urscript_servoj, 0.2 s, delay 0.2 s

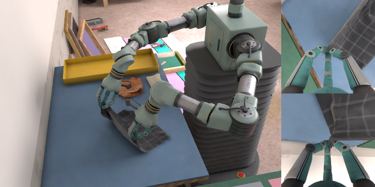R joints 86 -9 -83 55 -146 85 145, 672 144 125, 50 16 -85, 17 95 28, 0, tips 0 -7 147, 7 6 149, -7 1 148. L joints 77 65 -72 109 -136 88 -74, 558 358 125, 47 -7 -88, -5 -100 5, 0, tips 0 6 148, 9 -5 149, -6 -3 149. Torso joints 311. Base. Camera 619 1151 961, -10 -78 -62, -98 16 -5
servoj([1.4981, -0.1542, -1.4425, 0.9524, -2.5437, 1.4828, 2.5351]) # right
rq_move(255) # right
set_thumb([0.000, -0.007, 0.147]) # right
set_index([0.007, 0.006, 0.149]) # right
set_middle([-0.007, 0.001, 0.148]) # right
servoj([1.3374, 1.1351, -1.2577, 1.8967, -2.3685, 1.5283, -1.2895]) # left
rq_move(255) # left
set_thumb([0.000, 0.006, 0.148]) # left
set_index([0.009, -0.005, 0.149]) # left
set_middle([-0.006, -0.003, 0.149]) # left
set_torso([0.311])
set_base([0.000, 0.000, 0.0000])

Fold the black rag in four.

servoj([1.4855, -0.1660, -1.4286, 0.9279, -2.5432, 1.4311, 2.5213]) # right
rq_move(224) # right
set_thumb([0.000, 0.011, 0.137]) # right
set_index([-0.017, -0.010, 0.132]) # right
set_middle([0.016, -0.009, 0.131]) # right
servoj([1.3289, 1.1471, -1.2527, 1.8715, -2.3561, 1.5021, -1.3145]) # left
rq_move(220) # left
set_thumb([0.000, -0.013, 0.137]) # left
set_index([-0.015, 0.009, 0.133]) # left
set_middle([0.019, 0.011, 0.132]) # left
set_base([0.000, 0.000, -0.0001])
